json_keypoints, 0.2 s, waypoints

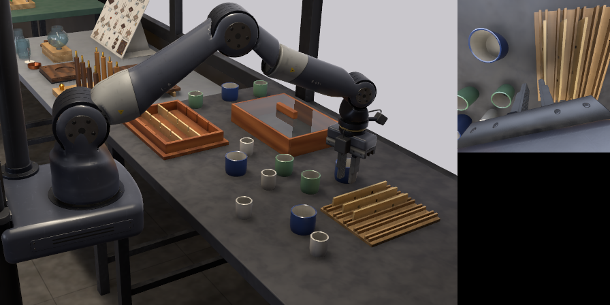R 671 -119 72, 1 1 -100, 34 -94 -1, 22. Base. Camera -187 -1210 790, 40 81 -44, 90 -43 3
{"arm": {"points": [670.5, -120.6, 191.8, 663.9, -99.4, 72.0, 678.4, -139.3, 71.7]}, "base": [0.0, 0.0, 0.000]}

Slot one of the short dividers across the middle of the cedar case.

{"arm": {"points": [709.8, -213.6, 186.9, 708.0, -192.9, 66.8, 712.8, -235.1, 67.0]}}
